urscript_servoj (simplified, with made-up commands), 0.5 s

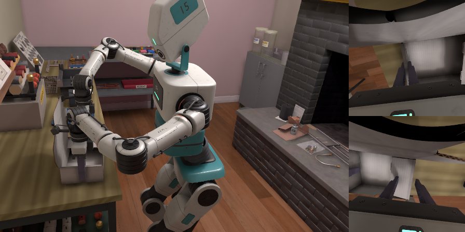R joints 113 17 -114 94 -68 73 -108, 451 -52 901, 0 0 -100, -5 -100 0, 59. L joints 82 39 -83 102 83 -93 60, 461 163 854, 2 0 -100, -4 -100 0, 9. Torso joints 306. Base. Camera 378 1107 1559, -25 -87 -43, -97 24 7
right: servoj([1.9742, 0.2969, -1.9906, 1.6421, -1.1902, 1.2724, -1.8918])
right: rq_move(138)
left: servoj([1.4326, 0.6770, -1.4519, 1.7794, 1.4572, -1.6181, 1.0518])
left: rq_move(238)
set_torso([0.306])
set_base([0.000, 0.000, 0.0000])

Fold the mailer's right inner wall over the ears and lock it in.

right: servoj([1.8956, 0.2628, -2.0396, 1.6255, -1.2622, 1.2215, -1.8736])
right: rq_move(199)
left: servoj([1.4246, 0.6726, -1.4570, 1.7592, 1.4638, -1.6165, 1.0353])
left: rq_move(246)
set_base([0.000, 0.000, 0.0002])
